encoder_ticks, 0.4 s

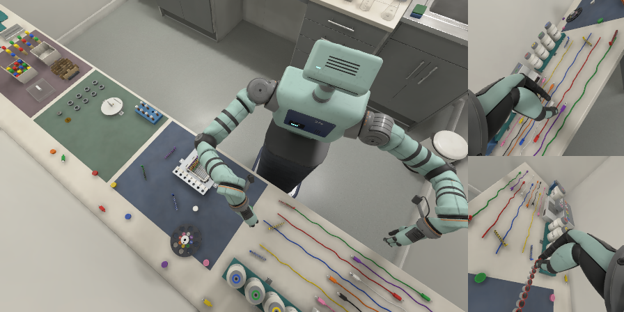R joints 72 40 -30 95 106 -105 34, 541 -77 216, 0 -2 -100, 56 83 -1, 0, tips 13 31 105, 14 43 105, 6 37 56. L joints 7 73 30 118 122 -104 29, 397 402 201, 0 0 -100, -88 48 0, 8, tips 13 -24 105, 13 -54 105, 6 -36 62. Torso joints 239. Base. Camera 631 -79 1012, -34 -17 -92, -40 91 -2
2864,2501,1706,3131,3256,851,2434,0,13,31,105,14,43,105,6,37,56,2123,2874,2390,3392,3437,864,2376,8,13,-24,105,13,-54,105,6,-36,62,239,0,0,2048

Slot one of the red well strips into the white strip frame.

2757,2645,1798,3238,3481,781,2293,0,14,39,102,15,38,103,6,37,56,2123,2873,2388,3392,3435,864,2376,9,13,-24,104,13,-55,105,6,-36,62,240,0,0,2048
